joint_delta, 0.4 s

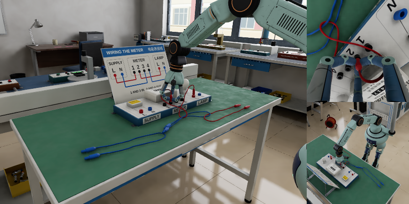R joints 9 50 70 7 48 -16, 621 -87 53, 9 6 -99, 99 4 9, 8, tips 0 -13 132, 11 7 132, -9 5 131. Torso joints 272. Base. Camera 27 742 423, 61 -71 -35, -76 -65 2

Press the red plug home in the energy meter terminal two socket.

R500506496499499501498t500519486i477486479m522488479
